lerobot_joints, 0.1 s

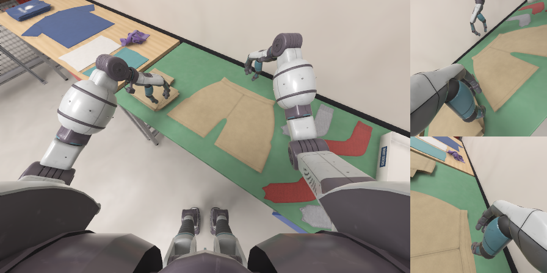R joints 44 22 -11 87 35 -80 -11, 797 -265 957, 0 0 -100, 93 37 0, 37, tips 22 30 152, 30 85 154, 6 88 154. L joints 32 41 -20 109 61 -76 -20, 625 234 953, 0 0 -100, -65 76 0, 36, tips 22 -30 152, 30 -86 154, 6 -88 154. Torso joints 554. Base. Head 0 63. Camera 112 0 1513, 45 0 -89, 0 -100 0
{"right_j1.pos": 43.7, "right_j2.pos": 22.1, "right_j3.pos": -11.1, "right_j4.pos": 87.3, "right_j5.pos": 34.6, "right_j6.pos": -79.9, "right_j7.pos": -10.6, "right_grip.pos": 31, "right_thumb_x.pos": 21.6, "right_thumb_y.pos": 29.7, "right_thumb_z.pos": 152.4, "right_index_x.pos": 29.6, "right_index_y.pos": 85.3, "right_index_z.pos": 153.7, "right_middle_x.pos": 6.0, "right_middle_y.pos": 88.1, "right_middle_z.pos": 154.0, "left_j1.pos": 32.3, "left_j2.pos": 41.3, "left_j3.pos": -20.0, "left_j4.pos": 108.8, "left_j5.pos": 61.4, "left_j6.pos": -76.1, "left_j7.pos": -19.6, "left_grip.pos": 31, "left_thumb_x.pos": 22.0, "left_thumb_y.pos": -30.1, "left_thumb_z.pos": 152.4, "left_index_x.pos": 29.6, "left_index_y.pos": -85.6, "left_index_z.pos": 153.9, "left_middle_x.pos": 5.7, "left_middle_y.pos": -88.3, "left_middle_z.pos": 154.0, "t1.pos": 553.6, "forward.pos": 0.0, "left.pos": 0.0, "turn_left.pos": 0.0, "pan.pos": 0.0, "tilt.pos": 62.9}

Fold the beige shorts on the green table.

{"right_j1.pos": 45.1, "right_j2.pos": 21.2, "right_j3.pos": -12.5, "right_j4.pos": 83.5, "right_j5.pos": 36.6, "right_j6.pos": -78.0, "right_j7.pos": -14.9, "right_grip.pos": 35, "right_thumb_x.pos": 21.6, "right_thumb_y.pos": 26.4, "right_thumb_z.pos": 153.3, "right_index_x.pos": 29.6, "right_index_y.pos": 89.4, "right_index_z.pos": 154.0, "right_middle_x.pos": 6.0, "right_middle_y.pos": 88.6, "right_middle_z.pos": 154.5, "left_j1.pos": 33.9, "left_j2.pos": 41.0, "left_j3.pos": -22.0, "left_j4.pos": 105.4, "left_j5.pos": 66.7, "left_j6.pos": -76.5, "left_j7.pos": -29.6, "left_grip.pos": 35, "left_thumb_x.pos": 21.5, "left_thumb_y.pos": -26.4, "left_thumb_z.pos": 153.3, "left_index_x.pos": 29.7, "left_index_y.pos": -88.8, "left_index_z.pos": 154.9, "left_middle_x.pos": 6.0, "left_middle_y.pos": -89.2, "left_middle_z.pos": 155.2, "t1.pos": 553.6, "forward.pos": 0.0, "left.pos": 0.0, "turn_left.pos": 0.0, "pan.pos": 0.0, "tilt.pos": 62.9}
